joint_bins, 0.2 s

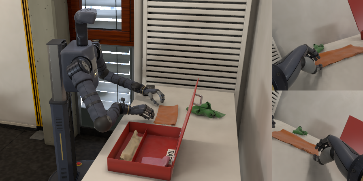R joints 35 37 -90 119 -46 -81 108, 473 -73 836, 68 16 -72, 73 -13 67, 20, tips 15 29 124, 21 64 125, 4 64 125, -13 65 121, -27 66 110. L joints 3 43 -31 107 -6 -7 67, 534 154 833, 49 -54 -68, -77 9 -63, 20, tips 15 -29 124, 21 -64 125, 4 -64 125, -12 -65 122, -28 -67 109. Torso joints 681. Base. Camera 482 -1881 1747, -5 92 -38, 100 6 0

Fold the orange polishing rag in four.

134 133 129 134 140 135 121 53 128 128 128 128 128 128 128 128 128 128 128 128 128 128 128 132 131 125 129 129 126 127 52 128 128 128 128 128 128 128 128 128 128 128 128 128 128 128 128 128 128 128
